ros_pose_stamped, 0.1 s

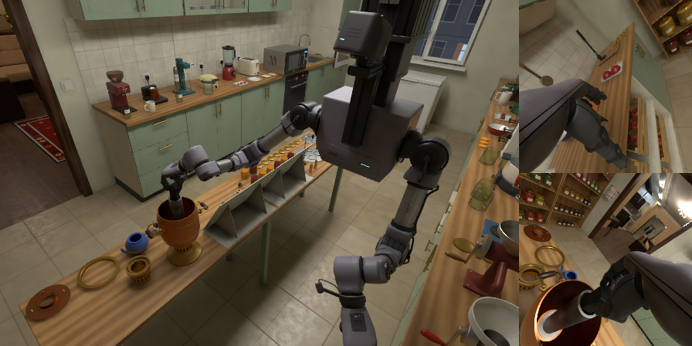R 441 -578 399, -4 -14 -99, 39 -91 12, 28, tips 15 24 124, 22 68 125, 5 67 125, -12 43 56, -28 40 51. L 528 273 334, 4 25 -97, -83 -53 -17, 96, tips 15 12 123, 26 -105 124, 5 -106 125, -16 -106 122, -40 -102 103. Base. Camera 951 281 1117, -65 -51 -55, -64 77 4
right_pose: {position: {x: 0.4409, y: -0.5783, z: 0.3992}, orientation: {x: 0.977, y: 0.198, z: -0.033, w: 0.067}}
right_gripper: {position: 0.0284}
right_thumb: {thumb_x: 0.0148, thumb_y: 0.0238, thumb_z: 0.1243}
right_index: {index_x: 0.0223, index_y: 0.0677, index_z: 0.1247}
right_middle: {middle_x: 0.0050, middle_y: 0.0668, middle_z: 0.1252}
right_ring: {ring_x: -0.0118, ring_y: 0.0427, ring_z: 0.0561}
right_little: {little_x: -0.0277, little_y: 0.0400, little_z: 0.0507}
left_pose: {position: {x: 0.5281, y: 0.2731, z: 0.3337}, orientation: {x: -0.874, y: 0.468, z: 0.043, w: 0.122}}
left_gripper: {position: 0.0960}
left_thumb: {thumb_x: 0.0150, thumb_y: 0.0120, thumb_z: 0.1231}
left_index: {index_x: 0.0259, index_y: -0.1054, index_z: 0.1244}
left_middle: {middle_x: 0.0050, middle_y: -0.1062, middle_z: 0.1253}
left_ring: {ring_x: -0.0161, ring_y: -0.1063, ring_z: 0.1217}
left_little: {little_x: -0.0397, little_y: -0.1020, little_z: 0.1032}
base: {forward: 0.0000, left: 0.0000, turn_left: 0.000}

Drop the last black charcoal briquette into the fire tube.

right_pose: {position: {x: 0.4409, y: -0.5786, z: 0.3951}, orientation: {x: 0.977, y: 0.198, z: -0.033, w: 0.067}}
right_gripper: {position: 0.0138}
right_thumb: {thumb_x: 0.0161, thumb_y: 0.0392, thumb_z: 0.1207}
right_index: {index_x: 0.0224, index_y: 0.0630, index_z: 0.1238}
right_middle: {middle_x: 0.0050, middle_y: 0.0577, middle_z: 0.1220}
right_ring: {ring_x: -0.0117, ring_y: 0.0428, ring_z: 0.0561}
right_little: {little_x: -0.0274, little_y: 0.0396, little_z: 0.0510}
left_pose: {position: {x: 0.5281, y: 0.2729, z: 0.3338}, orientation: {x: -0.874, y: 0.468, z: 0.042, w: 0.121}}
base: {forward: 0.0000, left: -0.0001, turn_left: 0.000}
